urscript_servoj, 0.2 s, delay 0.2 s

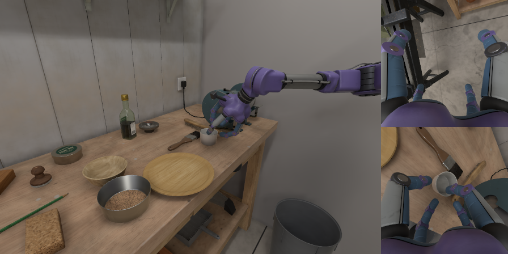R joints -5 70 110 63 -82 164, 583 -594 91, 51 -31 -80, -47 -88 4, 85, tips 0 -55 179, 17 0 179, 0 50 179, -37 0 179. L joints 17 109 134 -115 92 -66, 467 413 332, 41 15 -90, 15 -98 -9, 195, tips 0 110 179, 110 0 179, 0 -110 179, -110 0 179. Camera 565 177 402, 16 -91 -38, -98 -18 1
servoj([-0.0930, 1.2172, 1.9157, 1.1024, -1.4250, 2.8682]) # right
rq_move(144) # right
set_thumb([0.000, -0.055, 0.179]) # right
set_index([0.017, 0.000, 0.179]) # right
set_middle([0.000, 0.050, 0.179]) # right
set_ring([-0.037, 0.000, 0.179]) # right
servoj([0.2881, 1.9042, 2.3324, -2.0116, 1.6080, -1.1598]) # left
rq_move(0) # left
set_thumb([0.000, 0.110, 0.179]) # left
set_index([0.110, 0.000, 0.179]) # left
set_middle([0.000, -0.110, 0.179]) # left
set_ring([-0.110, 0.000, 0.179]) # left

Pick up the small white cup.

servoj([-0.0884, 0.9835, 1.8859, 0.7836, -1.4097, 2.8779]) # right
set_ring([-0.038, 0.000, 0.179]) # right
servoj([0.2892, 1.9014, 2.3326, -2.0141, 1.6114, -1.1615]) # left
